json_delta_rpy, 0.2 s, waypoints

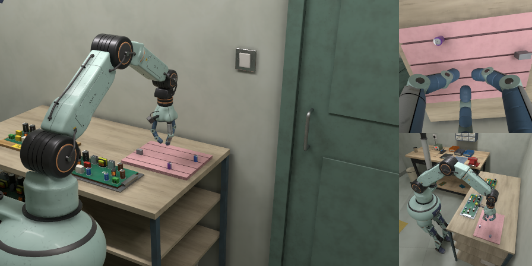R 593 6 104, -1 0 -100, 59 81 0, 22, tips 0 -19 146, 16 10 146, -17 10 146. Base. Camera -924 -955 918, 81 43 -40, 47 -88 1

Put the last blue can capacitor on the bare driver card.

{"arm": {"position": {"x": 23.7, "y": -47.4, "z": -2.3}, "rotation": {"roll": -0.7, "pitch": -0.2, "yaw": 3.5}, "grip": 0.16, "thumb": {"thumb_x": 0.0, "thumb_y": -0.2, "thumb_z": 0.0}, "index": {"index_x": 0.2, "index_y": 0.3, "index_z": 0.1}, "middle": {"middle_x": -0.3, "middle_y": 0.2, "middle_z": 0.1}}}
